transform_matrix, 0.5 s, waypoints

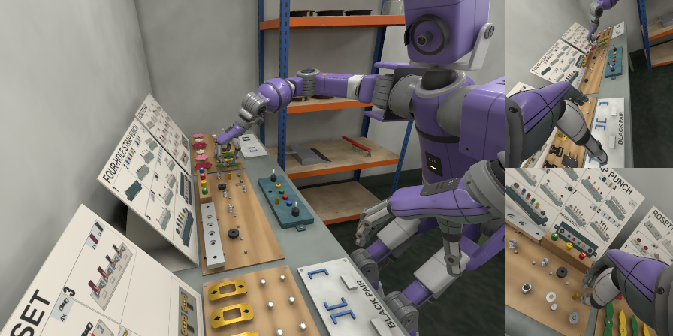R 607 -305 77, 0 0 -100, 100 1 0, 19, tips 15 30 124, 24 64 125, 7 64 125, -10 41 66. L 411 315 186, 0 -1 -100, -59 81 -1, 96, tips 15 12 123, 21 -106 124, 4 -106 125, -13 -107 122. Base. Camera 696 554 478, -18 -88 -45, -98 21 -3
right matrix: -0.011 1.000 -0.003 0.607 1.000 0.011 0.004 -0.305 0.004 -0.003 -1.000 0.077; gripper: 0.019; thumb: 0.015 0.030 0.124; index: 0.024 0.064 0.125; middle: 0.007 0.064 0.125; ring: -0.010 0.041 0.066
left matrix: -0.808 -0.590 0.003 0.411 -0.590 0.808 -0.007 0.315 0.001 -0.007 -1.000 0.186; gripper: 0.096; thumb: 0.015 0.012 0.123; index: 0.021 -0.106 0.124; middle: 0.004 -0.106 0.125; ring: -0.013 -0.107 0.122
base: 0.000 0.000 0.000

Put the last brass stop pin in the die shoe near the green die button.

right matrix: -0.011 1.000 -0.003 0.608 1.000 0.011 0.003 -0.307 0.003 -0.003 -1.000 0.069; thumb: 0.015 0.031 0.124; middle: 0.007 0.063 0.125; ring: -0.010 0.041 0.065
left matrix: -0.808 -0.590 0.003 0.411 -0.590 0.808 -0.006 0.315 0.001 -0.007 -1.000 0.186
